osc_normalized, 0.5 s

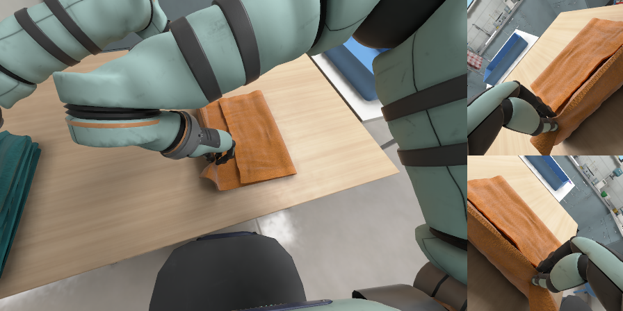R 374 8 89, -1 6 -100, 15 -99 -6, 0, tips 14 31 105, 18 42 106, 4 42 105. L 576 38 89, -1 6 -100, -15 99 6, 0, tips 12 -30 106, 18 -42 105, 3 -41 106. Base. Head -6 46. Camera 229 -7 392, 44 -7 -90, -9 -100 3

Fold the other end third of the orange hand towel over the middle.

[0.037, -0.242, 0.051, 0.052, 0.000, 0.001, 1.00, 0.000, 0.000, 0.000, 0.000, 0.000, 0.000, 0.000, 0.000, 0.000, 0.040, -0.242, 0.051, 0.054, 0.007, 0.000, 1.00, 0.000, 0.000, 0.000, 0.000, 0.000, 0.000, 0.000, 0.000, 0.000, 0.000, 0.000, 0.000, 0.000, 0.000]
